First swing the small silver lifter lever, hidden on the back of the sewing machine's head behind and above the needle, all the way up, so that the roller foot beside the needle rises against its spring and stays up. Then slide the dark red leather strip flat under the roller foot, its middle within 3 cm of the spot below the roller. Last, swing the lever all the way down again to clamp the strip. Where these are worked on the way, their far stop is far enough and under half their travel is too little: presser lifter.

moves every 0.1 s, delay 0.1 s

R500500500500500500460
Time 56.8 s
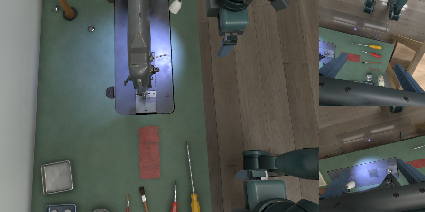C577 R535653330500600500505500400110e601625349 L537635234500600501505501400110e580595174

R499501499501501501460
R498503497502503502460
R495506494503505504460
R492509491505508507500
R489512487508511508500
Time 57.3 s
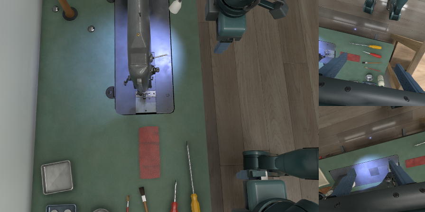C577 R533655328496600504499504400073e602625350 L537635234500600501505501400110e580595174

R487514483509512509500
R485517479509513510500
R483518476509513510500
R482519474509514509500
R480520471509514509500e472490480
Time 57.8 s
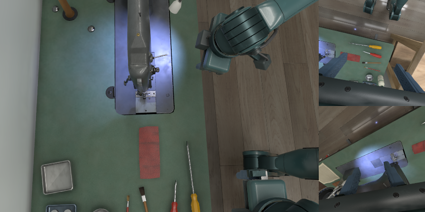C577 R525664318482595524474519405055e597623347 L537635234500600501505501400110e580595174

R478521469508514509500e467491475
R476522467508514509500
R476521468508514509500
R475522469508515509500
R473522472508515509500
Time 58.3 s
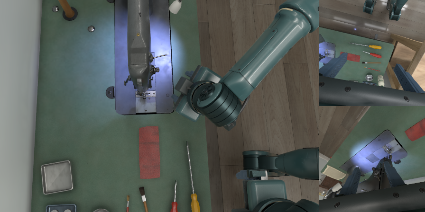C577 R513675302477586545447527420055e579617332 L537635234500600501505501400110e580595174

R472521474508515509500
R473519477507515509500
R473518481507514510500
R473517486506514510500
R473516490506514511500
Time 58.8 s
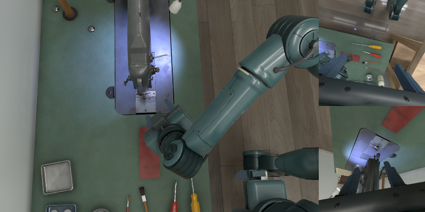C577 R498685289478575563423526442055e561621308 L537635234500600501505501400110e580595174

R474513495506514511500
R475512499505514511500
R476510504505515511500e488528474
R477510507505514512500e489530476
R479509509504513511500e492528477
